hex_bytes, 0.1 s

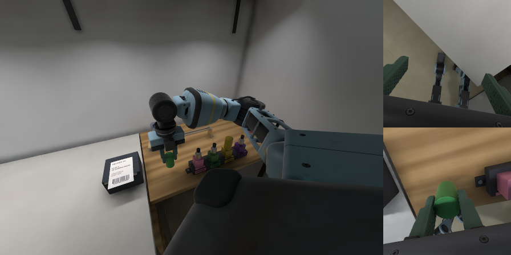R -83 367 333, -1 100 0, 92 1 39, 32. L -330 188 -35, 0 100 0, 54 0 84, 110. Head -57 34. Camera 460, 0 57 82, 100 0 0

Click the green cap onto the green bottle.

8658F476A800800800CD1800800800800800800000800800
